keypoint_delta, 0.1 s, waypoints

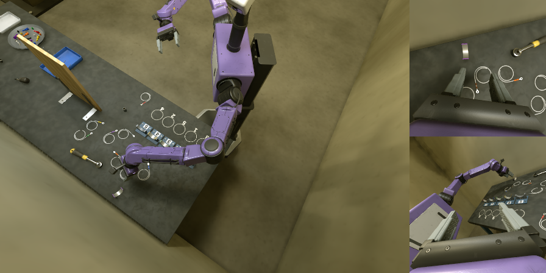R -127 822 842, 16 11 -98, -90 42 -10, 94. L -323 1019 194, -44 86 -24, -50 -1 87, 54. Base. Camera 1132, 7 93 37, 100 -8 0

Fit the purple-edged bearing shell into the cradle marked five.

R500500500 L482535468500497464527496484 B500500499
